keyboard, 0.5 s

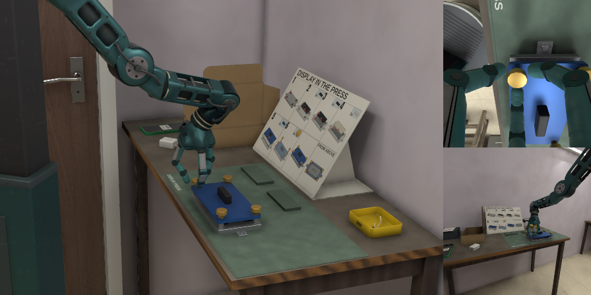R -53 671 1615, 0 100 1, 98 0 -19, 31, tips 0 -24 152, 21 12 152, -21 12 152. Base. Camera 731, 1 34 94, 100 -2 0

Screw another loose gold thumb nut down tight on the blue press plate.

> q64
